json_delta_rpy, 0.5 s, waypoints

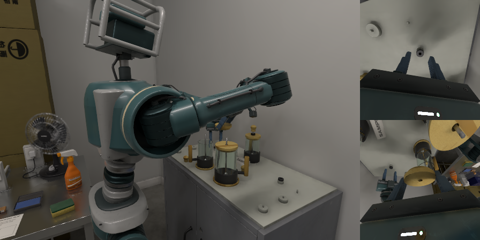R 472 38 236, -20 50 -84, -92 -38 0, 73. L 598 256 67, 0 0 -100, 89 -45 0, 46. Base. Camera -146 -695 487, 46 86 -23, 88 -48 -2

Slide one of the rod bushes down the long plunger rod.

{"right": {"position": {"x": -47.1, "y": 64.8, "z": 3.0}, "rotation": {"roll": 0.4, "pitch": -0.2, "yaw": 18.1}, "grip": 0.57}, "left": {"position": {"x": 1.2, "y": 0.2, "z": 0.5}, "rotation": {"roll": 0.0, "pitch": -0.2, "yaw": -0.1}}, "base": {"forward": -0.5, "left": -0.2, "turn_left": 0.0}}
